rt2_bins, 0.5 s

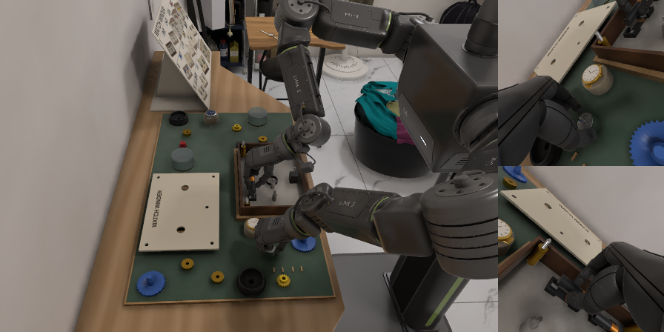R 484 -1 867, 20 0 -98, 98 -3 20, 4, tips 13 26 104, 14 48 105, 5 37 54, -9 35 49, -18 34 45. L 457 180 848, 0 0 -100, -94 35 0, 11, tips 13 -23 104, 13 -55 105, 6 -38 54, -8 -35 48, -18 -35 44. Base. Camera 552 685 1539, -6 -74 -67, -100 6 3

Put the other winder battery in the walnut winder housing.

0 129 128 127 128 128 128 255 128 128 128 128 128 128 128 128 128 128 128 128 128 128 128 128 128 128 128 128 128 255 128 128 128 128 128 128 128 128 128 128 128 128 128 128 128 128 128 128
